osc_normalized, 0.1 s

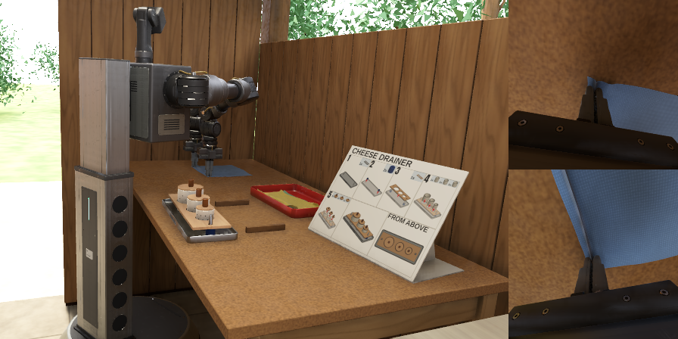R 449 53 13, 0 0 -100, 90 -43 0, 2. L 535 252 13, 0 0 -100, 90 -43 0, 2. Base. Camera -991 -1479 458, 74 64 -19, 66 -74 6

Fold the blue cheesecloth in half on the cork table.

[0.006, 0.002, 0.025, 0.000, 0.000, 0.000, 1.00, 0.000, 0.000, 0.025, 0.000, 0.000, 0.000, 1.00, 0.000, 0.000, 0.000]
